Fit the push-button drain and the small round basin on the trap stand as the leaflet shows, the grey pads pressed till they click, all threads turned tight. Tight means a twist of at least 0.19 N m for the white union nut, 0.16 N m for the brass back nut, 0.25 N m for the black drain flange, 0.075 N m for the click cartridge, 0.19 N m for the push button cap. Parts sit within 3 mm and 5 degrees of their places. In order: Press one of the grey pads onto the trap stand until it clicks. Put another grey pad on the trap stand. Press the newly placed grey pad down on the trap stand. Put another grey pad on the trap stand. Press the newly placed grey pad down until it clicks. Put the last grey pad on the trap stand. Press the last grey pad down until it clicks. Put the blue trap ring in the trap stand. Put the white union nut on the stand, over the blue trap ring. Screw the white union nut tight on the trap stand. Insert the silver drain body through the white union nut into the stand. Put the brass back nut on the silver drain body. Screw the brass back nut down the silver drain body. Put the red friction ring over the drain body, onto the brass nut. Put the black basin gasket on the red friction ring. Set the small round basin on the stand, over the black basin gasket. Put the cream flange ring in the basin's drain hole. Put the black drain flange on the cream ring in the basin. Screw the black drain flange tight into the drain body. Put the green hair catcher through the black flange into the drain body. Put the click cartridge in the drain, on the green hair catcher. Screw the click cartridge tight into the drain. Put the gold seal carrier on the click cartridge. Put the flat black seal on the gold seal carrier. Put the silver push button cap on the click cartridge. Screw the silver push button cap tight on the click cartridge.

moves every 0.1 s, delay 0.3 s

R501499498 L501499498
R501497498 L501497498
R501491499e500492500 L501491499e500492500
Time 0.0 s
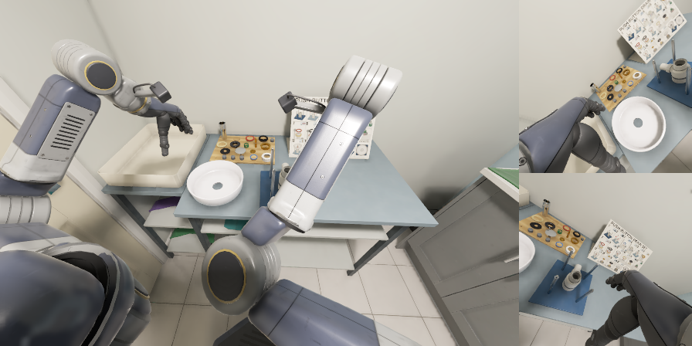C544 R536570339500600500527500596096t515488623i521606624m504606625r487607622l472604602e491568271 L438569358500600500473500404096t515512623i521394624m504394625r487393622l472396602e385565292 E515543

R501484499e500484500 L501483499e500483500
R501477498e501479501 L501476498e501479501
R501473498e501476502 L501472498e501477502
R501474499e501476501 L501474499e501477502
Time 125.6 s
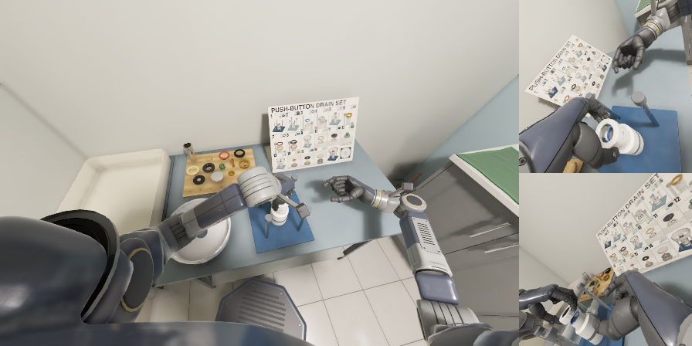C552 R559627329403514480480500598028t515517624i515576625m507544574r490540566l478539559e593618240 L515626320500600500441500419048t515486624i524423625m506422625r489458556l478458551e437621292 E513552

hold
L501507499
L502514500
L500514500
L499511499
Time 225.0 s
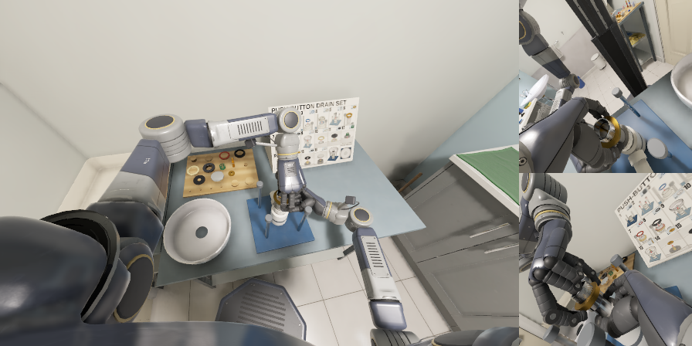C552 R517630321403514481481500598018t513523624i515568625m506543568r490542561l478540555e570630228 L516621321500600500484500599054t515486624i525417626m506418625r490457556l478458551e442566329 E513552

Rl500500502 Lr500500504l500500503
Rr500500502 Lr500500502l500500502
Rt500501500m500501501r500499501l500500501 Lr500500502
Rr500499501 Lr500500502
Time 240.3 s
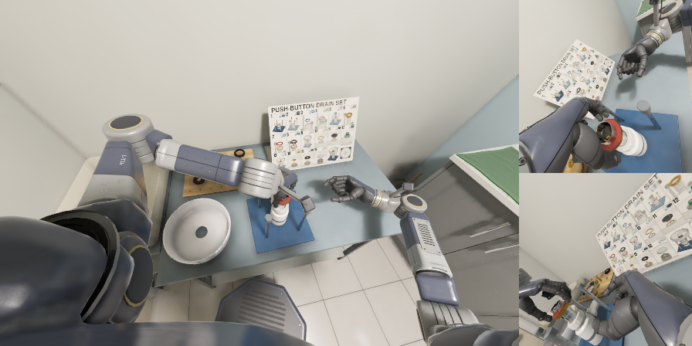C552 R559627329403514481481500598029t515516624i515577625m506544575r490540566l478539559e593618239 L516617320500600501441500419064t515493625i524414625m506413625r490459564l479461560e426564326 E513552

Re500499502 L486464503e483478495
Re500500503 L476462508500501500500e469480488
L472477521e462494484
L473497534e463505482
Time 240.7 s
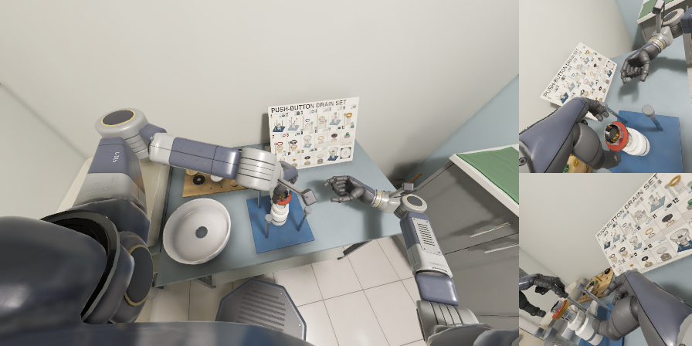C552 R559627329403514481481500598029t515516624i515577625m506544575r490540566l478539559e593618239 L514609321500600501441500419065t515493625i524414625m507413625r490460566l479461560e425561326 E513552

L475514544e467514481
L477522549499501500500e475518483
L478525551e482518486
L478525551e489516490
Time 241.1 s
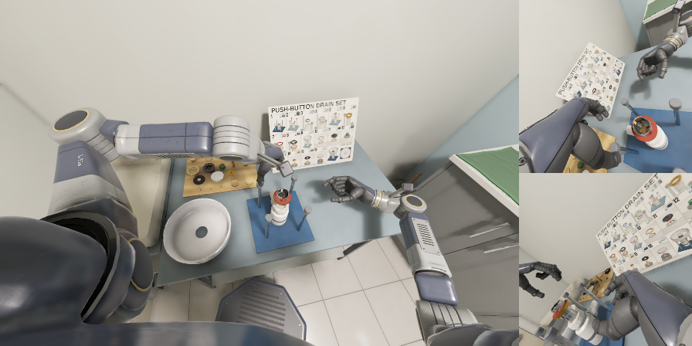C552 R559627329403514481481500598029t515516624i515577625m506544575r490540566l478539559e593618239 L503603333500600501441500420066t515494625i524413625m507413625r490460566l479461560e411557319 E513552

L478525550e493515493
L478525550e499514497
L478525551e503514500
L479526551501501500500e507513503
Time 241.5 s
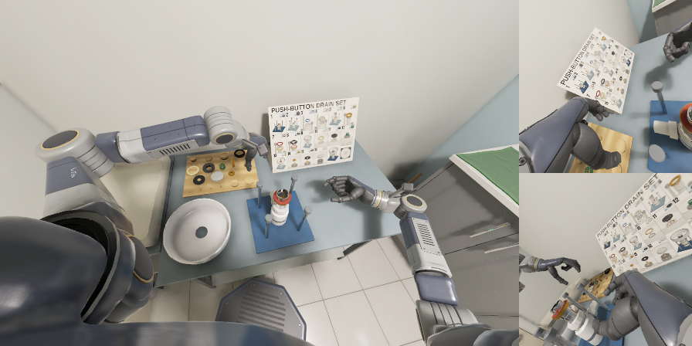C552 R559627329403514481481500598029t515516624i515577625m506544575r490540566l478539559e593618239 L493614355500600499440499420066t515494625i524413625m507413625r490460566l479461560e402565313 E513552

L479526550e512514506
L479525550e516514508
L479524550e521516510
L480525548e527516513
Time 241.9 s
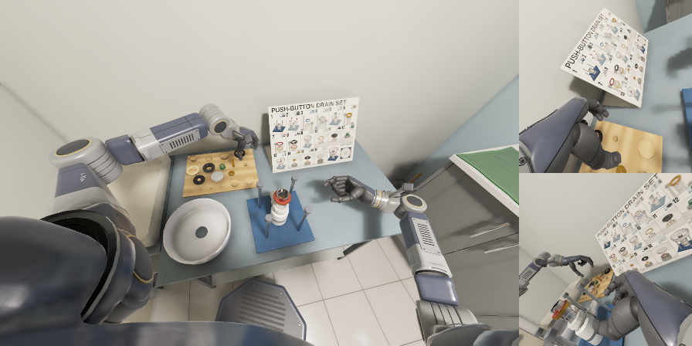C552 R559627329403514481481500598029t515516624i515577625m506544575r490540566l478539559e593618239 L484625379500600499439499421066t515494625i524413625m507413625r490460566l479461560e403570313 E513552

L484526541e529514513
L488528532501501500500e530514511
L493530520e526515506
L497530509
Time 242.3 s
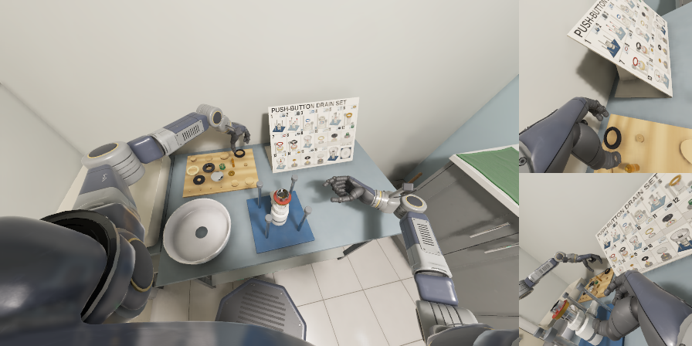C552 R559627329403514481481500598029t515516624i515577625m506544575r490540566l478539559e593618239 L475637400500600499439499421066t515494625i524413625m507413625r490460566l479461560e412577317 E513552

L500519502
hold
hold
hold
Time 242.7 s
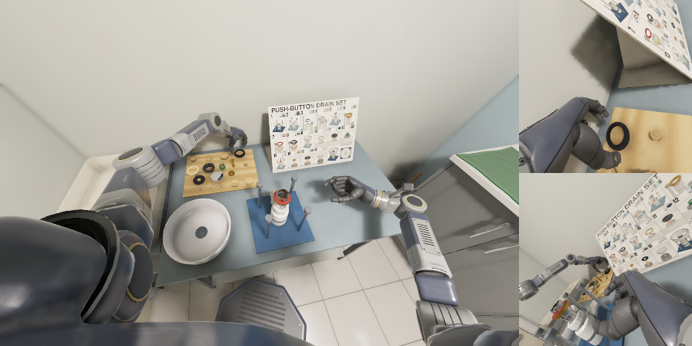C552 R559627329403514481481500598029t515516624i515577625m506544575r490540566l478539559e593618239 L471650408500600500439500421066t515494625i524413625m507413625r490460566l479461560e422583319 E513552

hold
L500499499
hold
hold
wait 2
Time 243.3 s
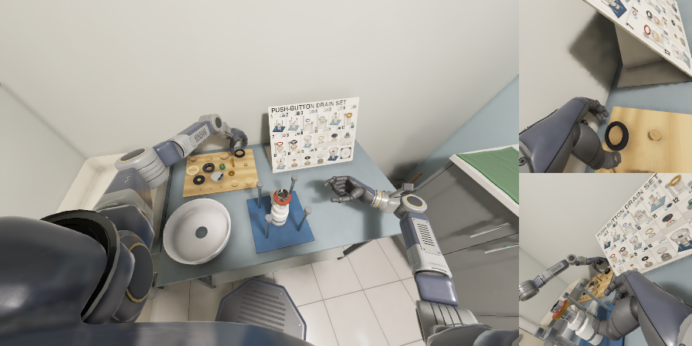C552 R559627329403514481481500598029t515516624i515577625m506544575r490540566l478539559e593618239 L472650409500600500439500421066t515494625i524413625m507413625r490460566l479461560e423584319 E513552

hold
hold
L500498499
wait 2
L500499498
hold
L500501499
L501509499
L501517498
L500518498
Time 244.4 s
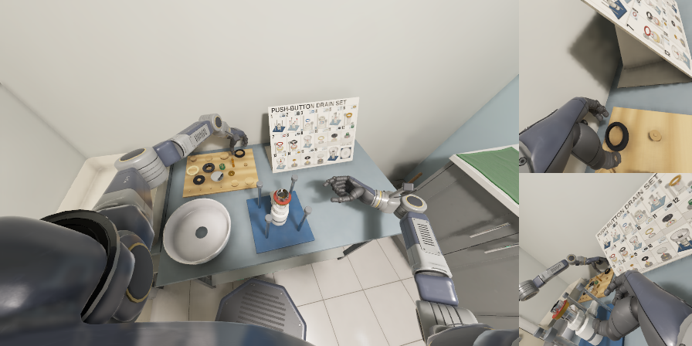C552 R559627329403514481481500598029t515516624i515577625m506544575r490540566l478539559e593618239 L472650409500600500439500421066t515494625i524413625m507413625r490460566l479461560e423584320 E513552

L500515498
L500507499
hold
L500499498
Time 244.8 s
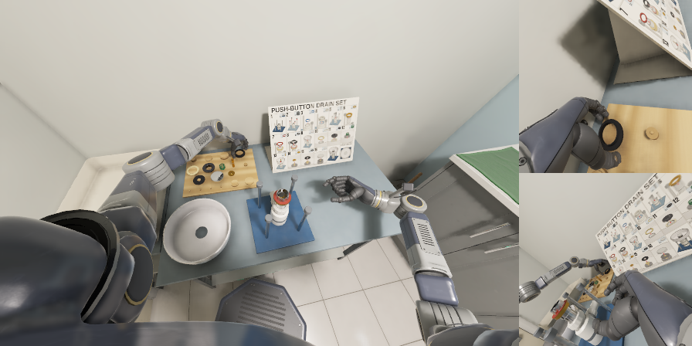C552 R559627329403514481481500598029t515516624i515577625m506544575r490540566l478539559e593618239 L472657408500600500439500421066t515494625i524413625m507413625r490460566l479461560e426587319 E513552

Lt500497500i500504500m500504500
Lt500496500i500505500m500505500
Li500505500m500505500
Lt500496500i500503500m500504500
